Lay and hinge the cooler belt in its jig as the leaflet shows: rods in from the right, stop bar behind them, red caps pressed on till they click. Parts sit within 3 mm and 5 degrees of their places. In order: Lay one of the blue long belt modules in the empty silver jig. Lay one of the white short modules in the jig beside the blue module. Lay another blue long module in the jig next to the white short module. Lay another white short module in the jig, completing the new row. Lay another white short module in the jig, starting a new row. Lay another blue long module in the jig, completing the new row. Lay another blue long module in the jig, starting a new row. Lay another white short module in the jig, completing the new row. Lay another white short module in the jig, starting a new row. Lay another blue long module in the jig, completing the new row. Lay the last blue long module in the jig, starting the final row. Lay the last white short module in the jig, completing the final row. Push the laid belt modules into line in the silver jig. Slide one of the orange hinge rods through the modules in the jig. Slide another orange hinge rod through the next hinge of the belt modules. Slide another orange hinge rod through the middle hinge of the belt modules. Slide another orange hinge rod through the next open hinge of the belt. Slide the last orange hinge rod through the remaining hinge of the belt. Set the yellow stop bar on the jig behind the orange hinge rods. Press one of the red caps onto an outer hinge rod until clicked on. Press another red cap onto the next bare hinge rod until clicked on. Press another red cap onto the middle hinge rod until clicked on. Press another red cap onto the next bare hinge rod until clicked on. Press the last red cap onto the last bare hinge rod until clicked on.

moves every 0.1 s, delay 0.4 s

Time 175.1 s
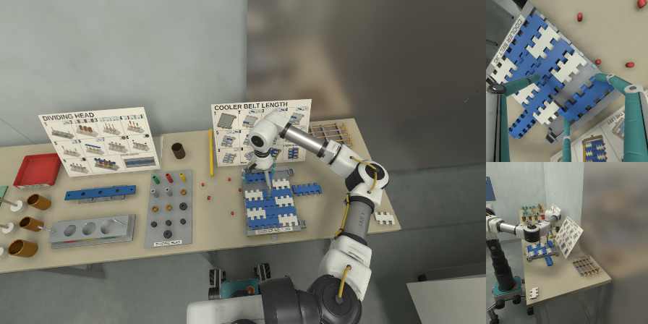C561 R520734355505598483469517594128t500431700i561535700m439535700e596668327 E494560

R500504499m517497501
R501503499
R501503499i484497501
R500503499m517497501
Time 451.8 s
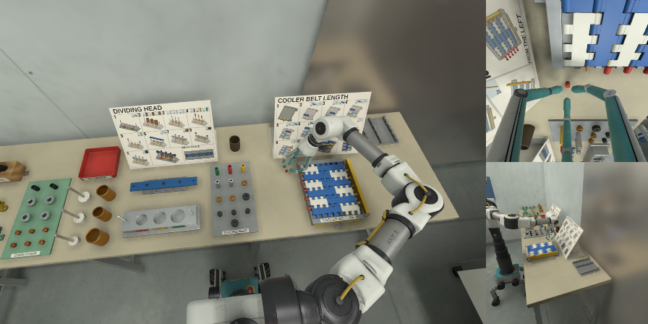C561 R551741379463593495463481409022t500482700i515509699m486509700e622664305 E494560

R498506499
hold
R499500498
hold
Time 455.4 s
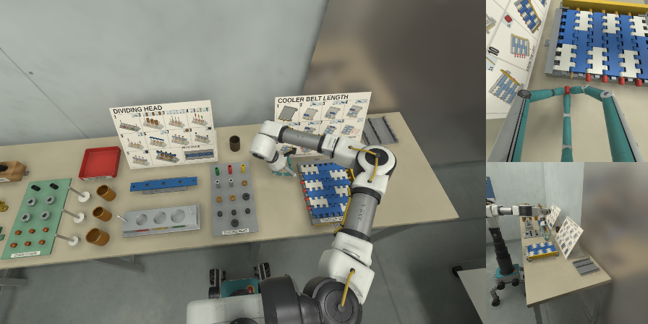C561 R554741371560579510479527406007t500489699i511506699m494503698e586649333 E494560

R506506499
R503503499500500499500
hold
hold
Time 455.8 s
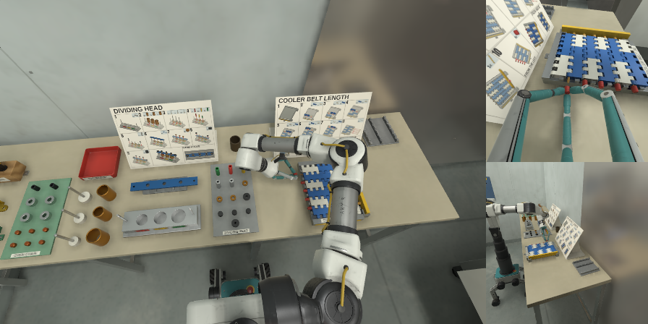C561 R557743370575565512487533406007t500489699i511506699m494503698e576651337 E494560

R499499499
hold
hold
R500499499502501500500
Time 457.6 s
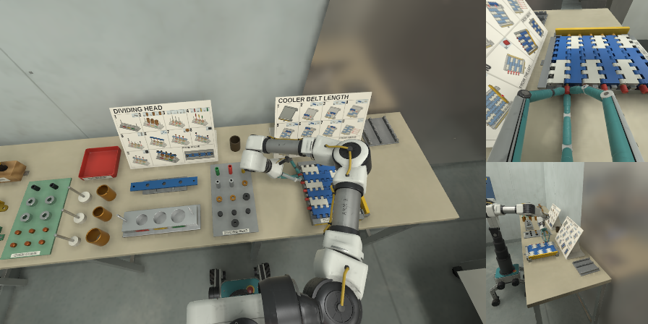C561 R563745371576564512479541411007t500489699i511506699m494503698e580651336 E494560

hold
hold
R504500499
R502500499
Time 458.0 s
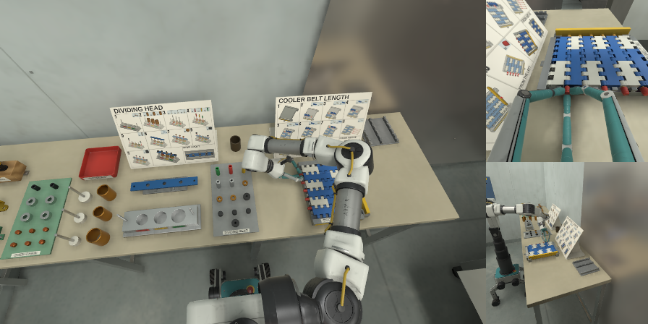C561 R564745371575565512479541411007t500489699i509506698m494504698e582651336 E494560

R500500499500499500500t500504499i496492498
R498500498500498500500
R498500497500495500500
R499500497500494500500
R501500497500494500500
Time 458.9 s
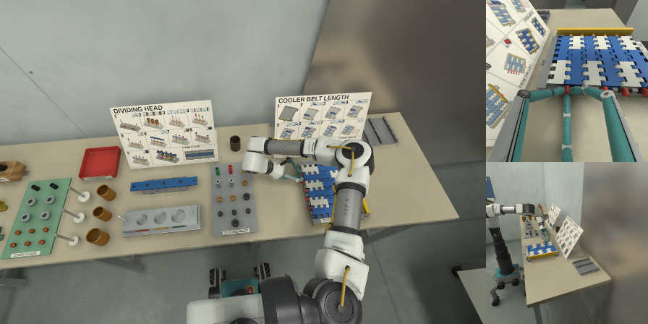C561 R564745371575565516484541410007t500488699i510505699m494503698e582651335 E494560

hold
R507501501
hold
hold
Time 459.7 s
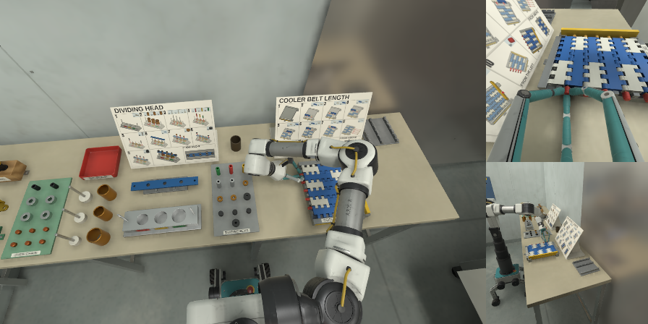C560 R565745371574565518487540409006t500489699i508506697m493503698e584650335 E494560

R498500500500506500500i493488497m509496496
R497499500500505500500t500507498i495491498m507497497
Rt500502499i498497499m502499499
Rt500499500i499501499m499500500
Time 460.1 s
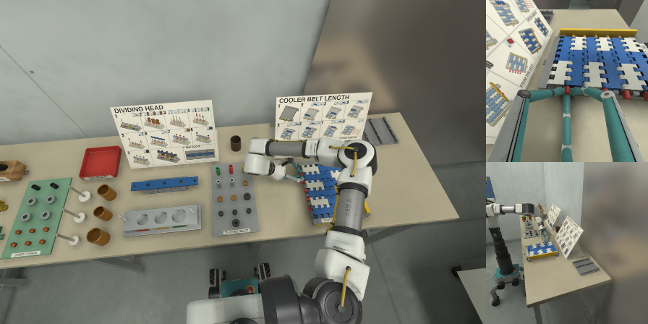C561 R565745371575565516484541410006t500489699i509506698m495502697e583651335 E494560

Ri500501499m498500500
Rt500498500i500501499m498501500
Rt500497500i501501500m498501500
hold
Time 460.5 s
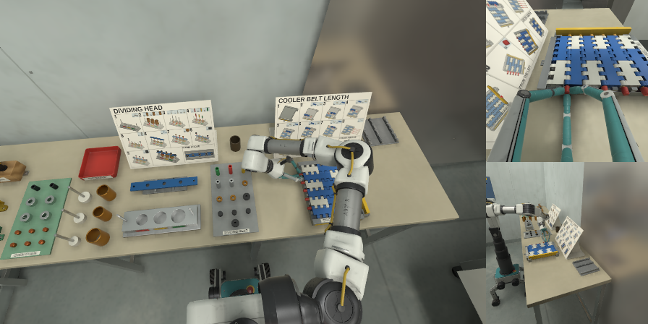C561 R563745371575565512480541411007t500488699i510506699m495503697e581652336 E494560

Rt500497500i501500500
R499499499
Rt500497501
Rt500497501i499499500
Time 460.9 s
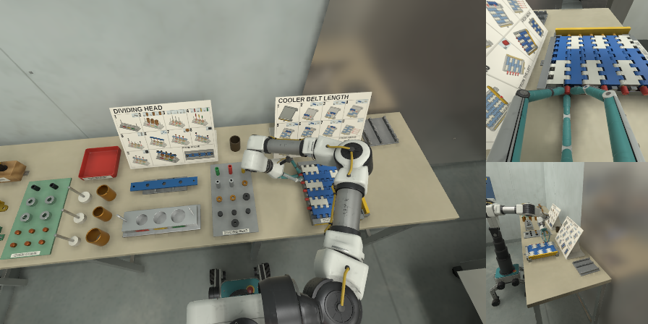C561 R563745371575565512479541411011t500487698i511508698m492504697e580652336 E494560

R496499499
R493499499t500497501
R489499498500500501500t500497501
R488498498499500503500i501500500m497501500
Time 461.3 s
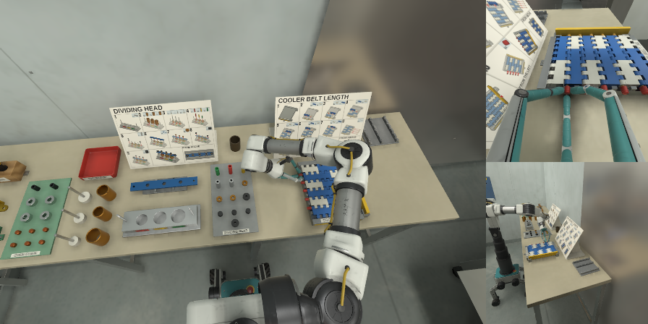C561 R563745371575565512479541411012t500486698i512508698m492504697e580652336 E494560

R491497498499500509500t500501500i502501501m496503501
R496495499498500514500t500501500i503501501m495503502
R501494499497501519500m497503502
R503494499497501521500t500499500m498502501
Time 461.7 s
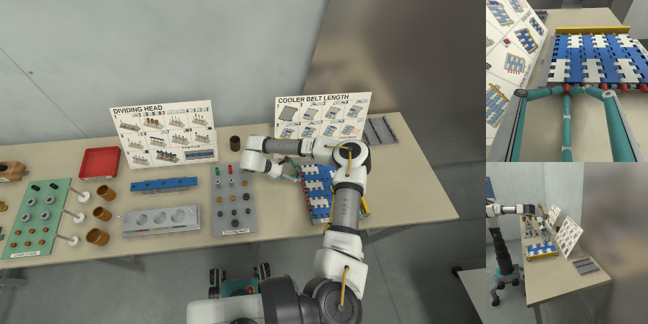C561 R561745370575565512479541411014t500483699i511507698m491504697e579652336 E494560

R503495499497501522500
R503495500497500523500
R503495500497500523500i501501500
R503495500497500523500e541500472
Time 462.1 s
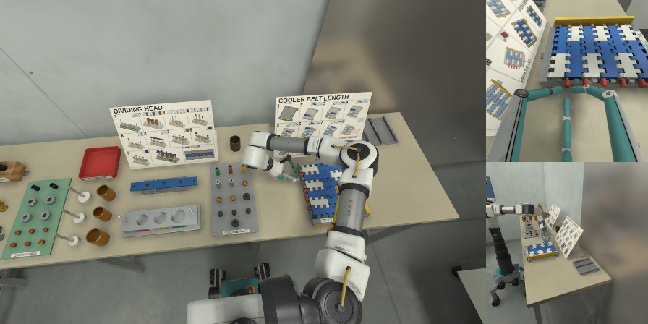C561 R559745370564576510473534410019t500484699i513508699m487508699e589650332 E494560

R503495500497500522500
R503495500497500522500
R503496500497500522500
R504496500497501522500
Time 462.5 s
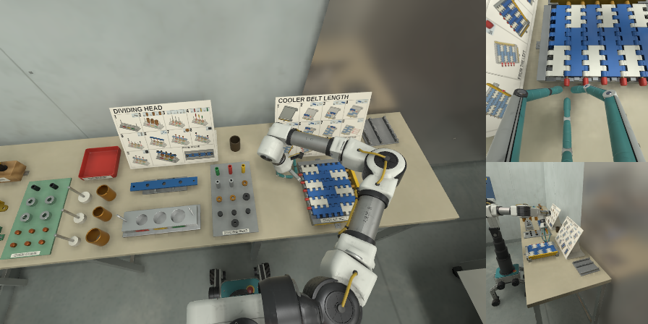C561 R558744370542591507465523409021t500483699i514508699m486508699e603650323 E494560

R503496500497501520500
R502497500497500516500
R501498500498500511500
hold
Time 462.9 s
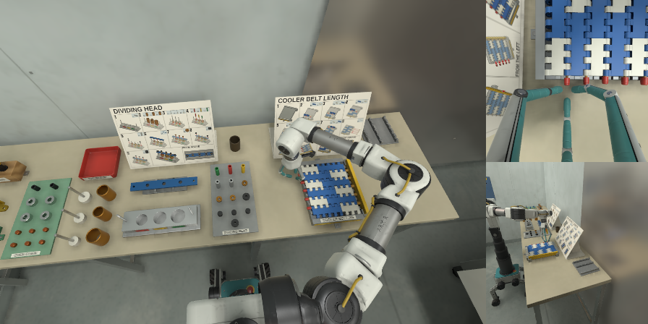C561 R558744370518598503461510409021t500483699i515509699m486509699e614652314 E494560

hold
Rt500502500i499499500m502499500
Rt500504500i497498500m504498500
hold
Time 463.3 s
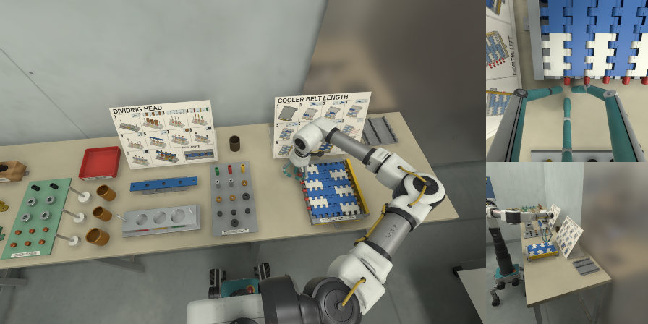C561 R557744371501600500459500409021t500483699i515509699m486509699e619654309 E494560

Rt500504500i497498500m504497500
Rt500504500i497498500m504497500
Rt500504500i497498500
Rt500503500i497498500
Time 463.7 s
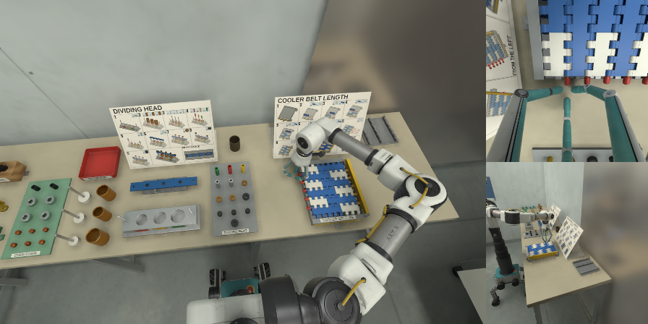C561 R557744371499600500459500409016t500486699i513508699m488507699e619654309 E494560

Rt500502499i497498499m504498499
Rt500506498i492495497m509495497
R500500498t500500501i500500501m501500500
R502501499t500503499i496498499m504498498
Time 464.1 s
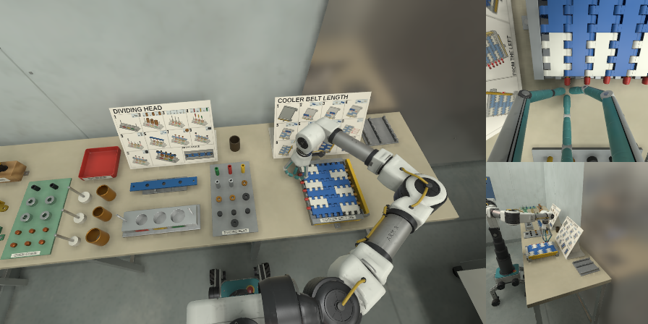C561 R557744371499600500459500409006t500491699i509505699m493504699e619654309 E494560

R505501499t500499501i501501501m497502501
R507500500
R507499500
R507498499
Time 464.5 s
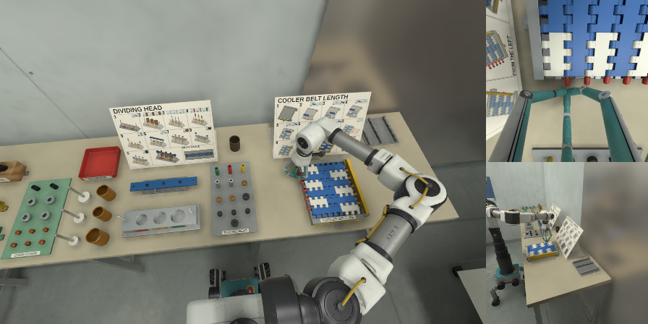C561 R557744371499600500459500409001t500492699i507503699m495503699e619654309 E494560

R506498499
R505497499
R503497500
R502497500
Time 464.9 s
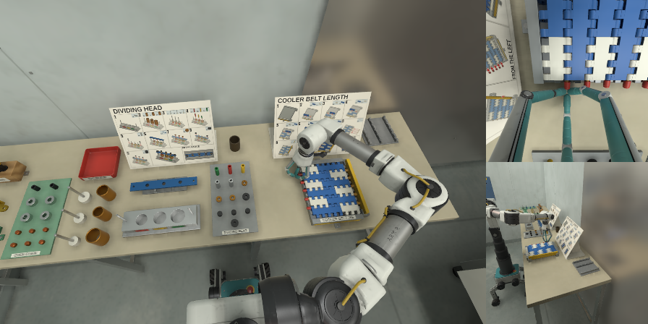C561 R560744371499600500459500409004t500492700i507504699m493504700e620654307 E494560

R502497499t500499500
R501497499i502499501
Ri502498501
Rt500498500
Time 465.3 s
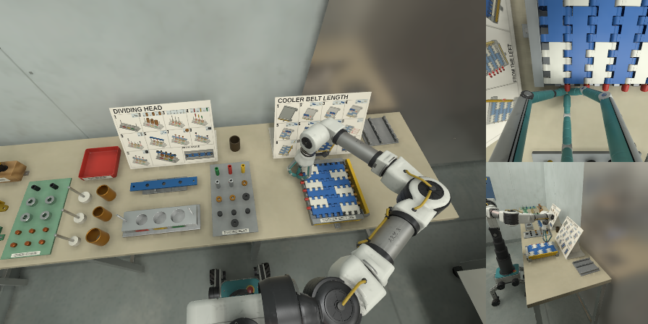C561 R561744371499600500459500409003t500492699i506505699m493504700e621654307 E494560

hold
hold
R499498499
R496497499t500499501i502497500
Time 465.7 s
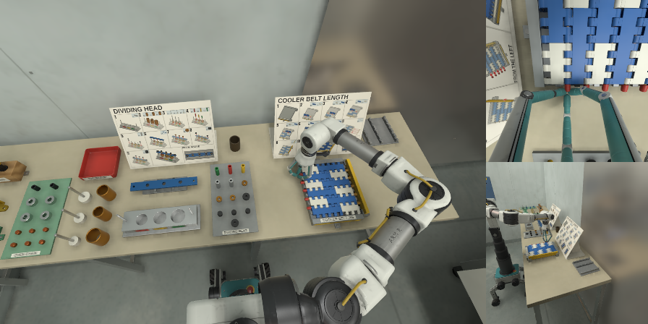C561 R562744371499600500459500409004t500492699i507505700m493504700e621654307 E494560

R492494498
R488490497
R487483496501500498500t500501500i501499499
R487478493501500496500t500499499i502502499m498501500
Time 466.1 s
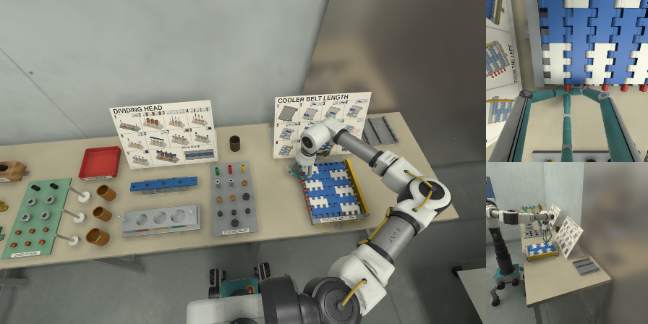C561 R561743371499600500459500409004t500491699i507505700m493504700e621654307 E494560

R490474489501500493500t500493500i506506500m493504500
R491474484501500490500t500487500i510508500m489506500
R493477479501500486500t500484500i513509500m486508500
R494479476501500484500t500483500i515509500m485509500e487482511
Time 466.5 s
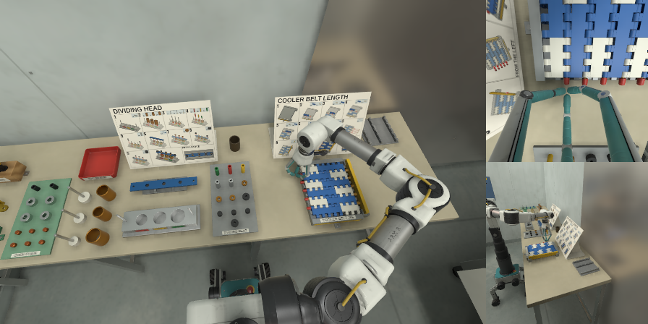C561 R558739370501600500459501409005t500491700i509503699m492505700e620653308 E494560

R495481475501500483500t500486500i513508500m486508500
R495481475502500482500t500491500
R496481475502500482500
R496481475502500482500
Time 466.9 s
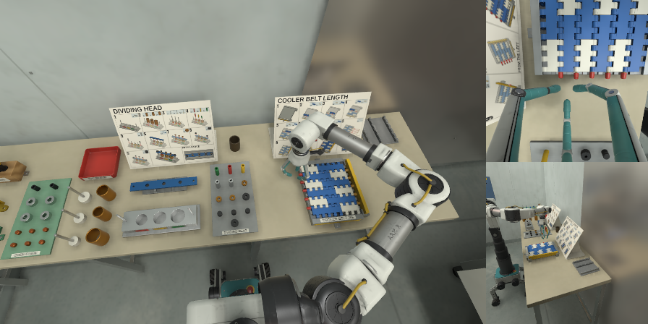C561 R556732364514599502460508409041t500472700i523513699m477513700e617648311 E494560

R496482476501500483500
R496484478501500484500e480483514
R497487483501500488500e480481511
R498491488501500491500e486483507
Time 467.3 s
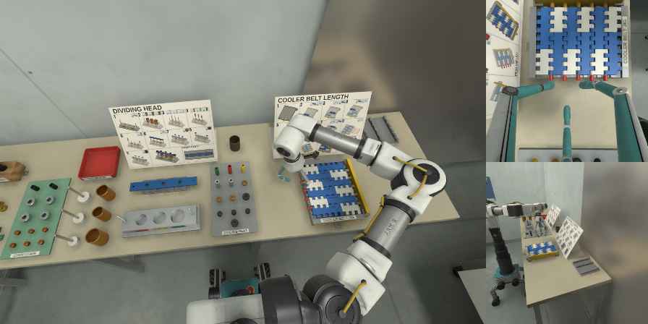C561 R557725356534594504462518409060t500464700i531518699m468518700e611641316 E494560

R498495492500501495500e491490504
hold
hold
hold
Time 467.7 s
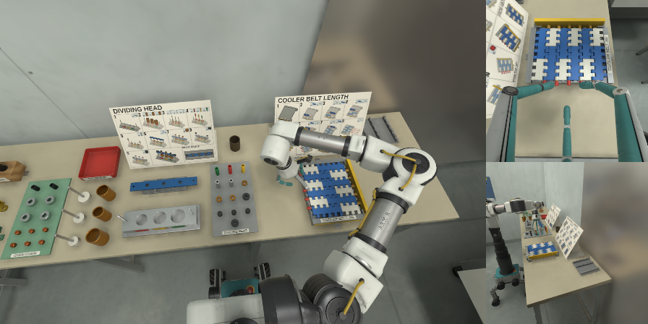C561 R557721351548588506466525409060t500464700i531518699m468518700e604636320 E494560

R500500502500500502500t500503500i498499500m503498500
R501504506500500505500t500509500i493496500m507496500
R502509513499500510500t500512500i490494500m511494500
R504515519498500514500t500513500i490494500m511494500
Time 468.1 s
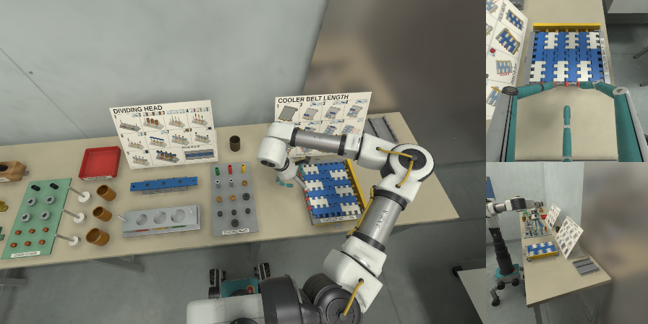C561 R557720350550587505465525410060t500464700i531518699m468518700e603635321 E494560

R505519524498500518500t500511500i490494500m510494500
R506522528498500521500t500504499i496497499m504497499
R507523530499500522500t500508497i490494497m510494497
R507524530498500522500t500501500i498499500m502499500
